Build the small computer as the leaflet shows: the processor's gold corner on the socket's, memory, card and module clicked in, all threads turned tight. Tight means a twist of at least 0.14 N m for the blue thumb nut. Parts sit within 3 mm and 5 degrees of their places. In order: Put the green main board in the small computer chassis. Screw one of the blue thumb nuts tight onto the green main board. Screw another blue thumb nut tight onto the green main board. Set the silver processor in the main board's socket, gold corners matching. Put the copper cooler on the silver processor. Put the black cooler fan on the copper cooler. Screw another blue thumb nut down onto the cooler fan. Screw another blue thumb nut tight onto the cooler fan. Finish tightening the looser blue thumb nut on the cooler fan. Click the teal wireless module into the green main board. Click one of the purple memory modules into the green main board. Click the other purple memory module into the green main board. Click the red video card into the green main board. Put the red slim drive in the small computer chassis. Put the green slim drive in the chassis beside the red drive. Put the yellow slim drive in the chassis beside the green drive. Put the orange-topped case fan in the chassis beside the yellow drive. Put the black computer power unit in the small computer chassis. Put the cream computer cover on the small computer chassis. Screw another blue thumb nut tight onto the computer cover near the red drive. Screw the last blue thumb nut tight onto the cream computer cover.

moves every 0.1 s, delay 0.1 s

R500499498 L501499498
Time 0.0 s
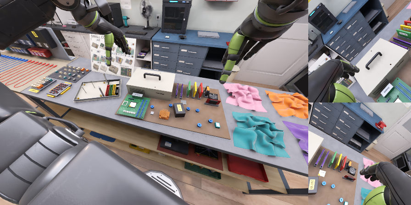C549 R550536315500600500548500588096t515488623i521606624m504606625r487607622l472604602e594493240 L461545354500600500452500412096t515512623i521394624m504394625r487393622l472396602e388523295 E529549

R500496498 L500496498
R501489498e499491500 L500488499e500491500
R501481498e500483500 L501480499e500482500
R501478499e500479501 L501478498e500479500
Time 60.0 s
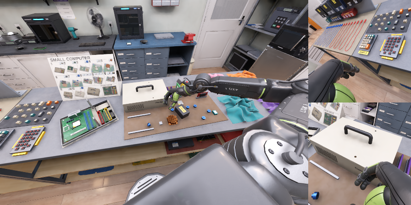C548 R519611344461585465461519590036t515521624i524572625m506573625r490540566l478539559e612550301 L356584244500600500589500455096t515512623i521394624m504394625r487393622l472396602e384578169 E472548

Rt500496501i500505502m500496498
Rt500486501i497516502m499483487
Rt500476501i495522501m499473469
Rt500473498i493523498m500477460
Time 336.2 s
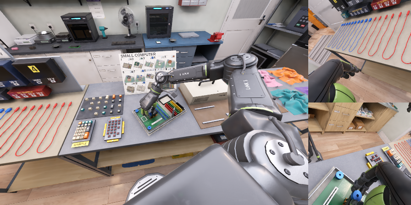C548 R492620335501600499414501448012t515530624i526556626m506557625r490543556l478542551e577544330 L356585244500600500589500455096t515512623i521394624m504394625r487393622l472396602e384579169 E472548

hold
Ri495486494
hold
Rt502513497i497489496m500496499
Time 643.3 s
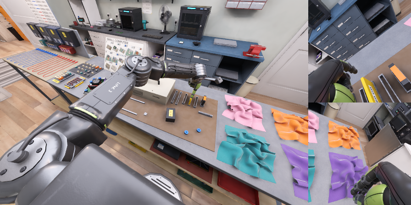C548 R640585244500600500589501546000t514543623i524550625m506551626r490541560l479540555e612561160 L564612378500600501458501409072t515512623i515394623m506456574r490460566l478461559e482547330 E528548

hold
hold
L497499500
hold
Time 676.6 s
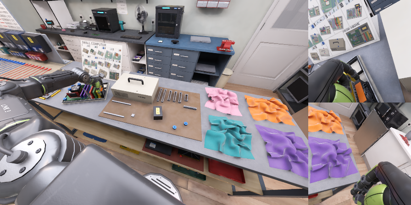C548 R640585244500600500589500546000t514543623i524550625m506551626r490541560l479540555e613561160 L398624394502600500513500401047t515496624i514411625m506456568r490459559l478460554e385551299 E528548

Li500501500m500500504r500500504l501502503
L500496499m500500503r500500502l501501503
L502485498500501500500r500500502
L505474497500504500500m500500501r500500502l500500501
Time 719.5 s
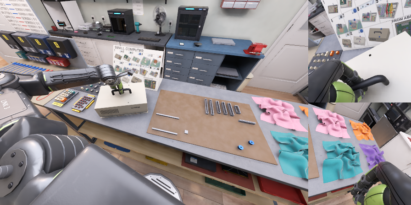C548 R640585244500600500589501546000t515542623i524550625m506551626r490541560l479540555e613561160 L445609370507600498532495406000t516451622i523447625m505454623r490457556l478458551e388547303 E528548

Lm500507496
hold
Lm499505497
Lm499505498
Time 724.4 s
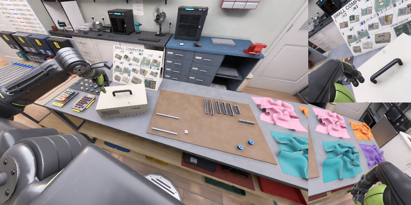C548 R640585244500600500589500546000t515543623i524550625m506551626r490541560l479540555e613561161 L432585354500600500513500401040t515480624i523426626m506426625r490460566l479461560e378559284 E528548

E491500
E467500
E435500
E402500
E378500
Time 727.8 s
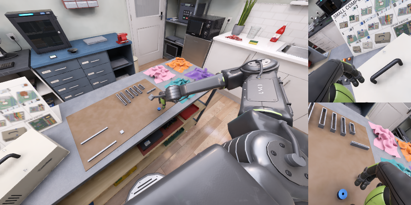C548 R512626358500600499480501598036t515521625i524572625m506572625r490540566l479539560e587546325 L357585243500600500589500455040t515480624i523426626m506426625r490460566l479461560e385559159 E472548

R501499500
hold
hold
R491508497e486501508
R483517495501500500500e476503514
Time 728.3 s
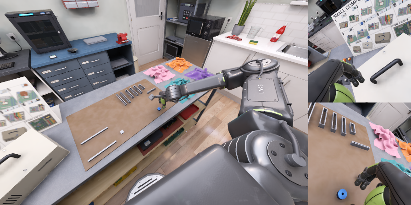C548 R511628358500600499480501598036t515521625i524572625m506572625r490540566l479539560e585546326 L357585244500600500589500455040t515480624i523426626m506426625r490460566l479461560e384559159 E472548

R487518497e483508510
R495514499e491507505
R500507499
hold
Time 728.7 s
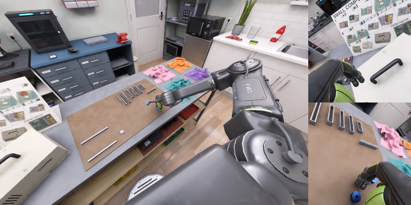C548 R507634357500600500480500598036t515521625i524572625m506572625r490540566l479539560e580549329 L357585243500600500589500455040t515480624i523426626m506426625r490460566l479461560e385559159 E472548

R502500499
hold
hold
hold
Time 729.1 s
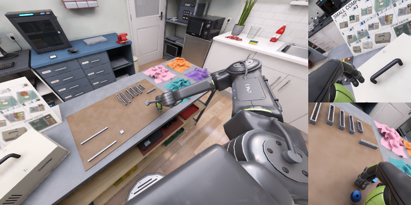C548 R507634357500600500480500598036t515521625i524572625m506572625r490540566l479539560e580549329 L357585244500600500589500455040t515480624i523426626m506426625r490460566l479461560e385559159 E472548

hold
R500499499
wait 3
R502499499
hold
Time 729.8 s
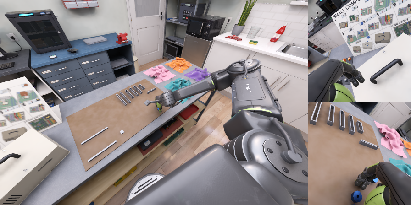C548 R507634357500600500480500598036t515521625i524572625m506572625r490540566l479539560e579549329 L357585244500600500589500455040t515480624i523426626m506426625r490460566l479461560e385559159 E472548

hold
R501499500500501501500
hold
R501499499500500500500
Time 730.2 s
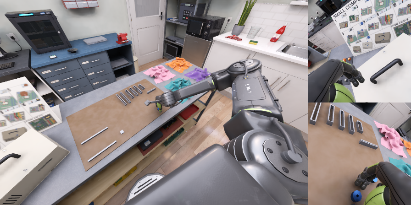C548 R507634357499600500481500598036t515521625i524572625m506572625r490540566l479539560e580549329 L357585244500600500589500455040t515480624i523426626m506426625r490460566l479461560e385559159 E472548

Rt500506500i500495500m500495500
hold
Rt500506500i500495500m500495500
Rt500505500i500495500m500495500
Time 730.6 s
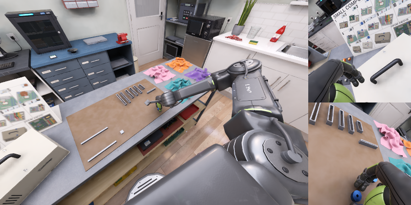C548 R507634357500600500481500598026t515527625i524567625m506568625r490540566l479539560e580549329 L357585244500600500589500455040t515480624i523426626m506426625r490460566l479461560e385559159 E472548

Rt500505500i500495500m500495500
Rt500505500i500495500m500495500
Rt500505500i500495500m500495500
Rt500501500i500495500m500498500
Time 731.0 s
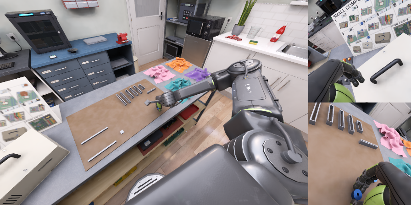C548 R507634357500600500480500598016t515531625i524562626m506562626r490540566l479539560e580549329 L357585244500600500589500455040t515480624i523426626m506426625r490460566l479461560e385559159 E472548

Rt500504499i500499500
Rt501510497i499497499m500496498r500500499l500501499
Rt501516495i499495498m500494497r500500497l501500497
Rt501512496i499495498l501501497
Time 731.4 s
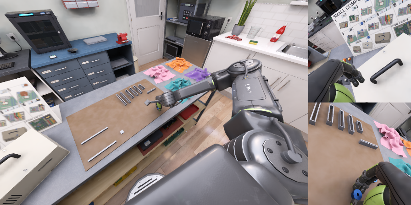C548 R507634357500600500480500598014t515532624i524561626m506562625r490540565l479539559e580549329 L357585244500600500589500455040t515480624i523426626m506426625r490460566l479461560e385559159 E472548

Rt501512497i499494498r500500497
Rm500493498r500500497l501500498
Rt501512497i499493498l500500498
Rt501513496r500500497l500500498
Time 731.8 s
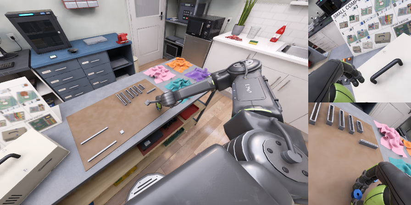C548 R507634357500600500480500598013t515532625i524561625m507562626r490540561l479540555e580549329 L357585244500600500589500455040t515480624i523426626m506426625r490460566l479461560e385559159 E472548

Rm499493497l500500498
Rt501514496r500501497l500501498
R501496500l500501498
R501492500l500501498
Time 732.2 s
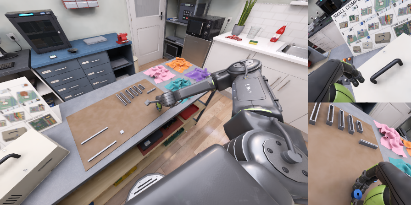C548 R507634357500600500480500598013t515533625i524561625m506561625r490541558l479541553e580549329 L357585244500600500589500455040t515480624i523426626m506426625r490460566l479461560e385559159 E472548

R501488499t502515495r499501498
R501485498500499500500i498493497m500493497l500501499
R499476496500496500500
R496469493500492500500t502515495i498492497r500502499
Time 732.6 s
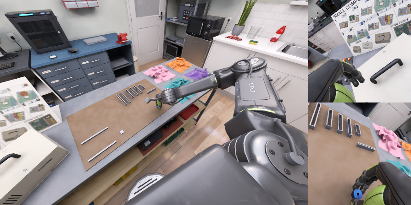C548 R507627357500600500478500598013t515533624i524561625m506561625r490542556l478542551e582546327 L357585243500600500589500455040t515480624i523426626m506426625r490460566l479461560e385559159 E472548

R494463490500488500500m500492497
R493462488500485500500t502516495
R492465487500484500500
R493471488499485500500
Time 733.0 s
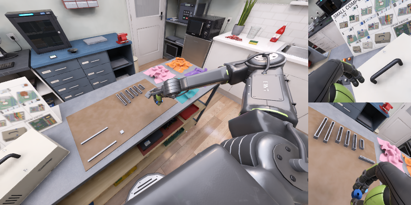C548 R503611352500600500458500591013t515533624i523561625m506561625r490543556l478542551e588540324 L357585244500600500589500455040t515480624i523426626m506426625r490460566l479461560e385559159 E472548

R495479491499489500500e505489495
R497485493500492500500
R499492496
hold
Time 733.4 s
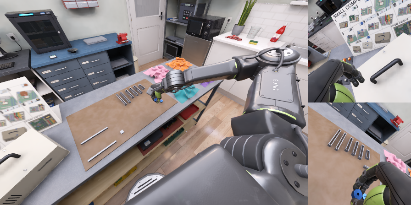C548 R502604349500600500447500585013t515533624i523561625m506561625r490543556l478542551e589537322 L357585244500600500589500455040t515480624i523426626m506426625r490460566l479461560e385559159 E472548

hold
hold
B500503503
B499512511
B498525522
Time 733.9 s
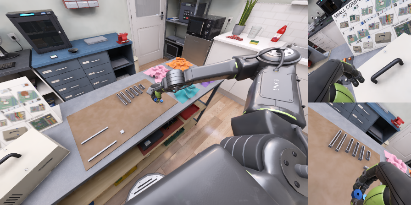C548 R501604349500600499447500585013t515533624i523561625m506561625r490543556l478542551e588537321 L356584243499600500589500455040t515480624i523426626m506426625r490460566l479461560e383559158 E472548

B497537533
B496545541
B495551545
B495551545
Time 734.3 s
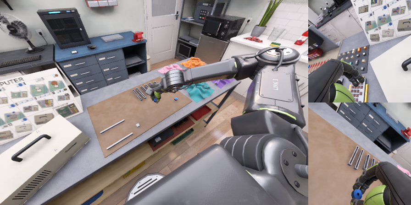C548 R501604348500600499447501584013t515533624i523561625m506561625r490543556l478542551e589536322 L356585243500600500589500455040t515480624i523426626m506426625r490460566l479461560e385559158 E472548

B495547543
B496541537
B497532529
B499520518
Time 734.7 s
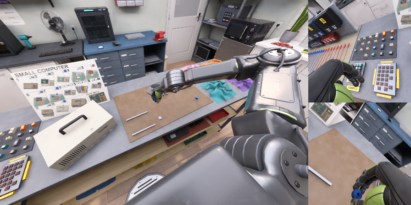C548 R502604349500600500447500585013t515533624i523561625m506561625r490543556l478542551e591537323 L357585244500600501589500455040t515480624i523426626m506426625r490460566l479461560e386559160 E472548

B500509508
B502508508
B504518518
B506532530
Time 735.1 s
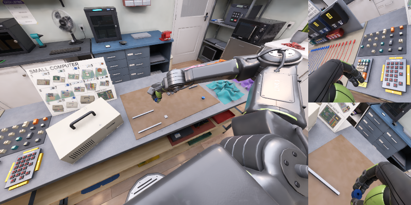C548 R501605349499600499447500585013t515533624i523561625m506561625r490543556l478542551e587537321 L356583244499600500589501455040t515480624i523426626m506426625r490460566l479461560e382558158 E472548

B507543539
B508549544
B509552547
B509549545
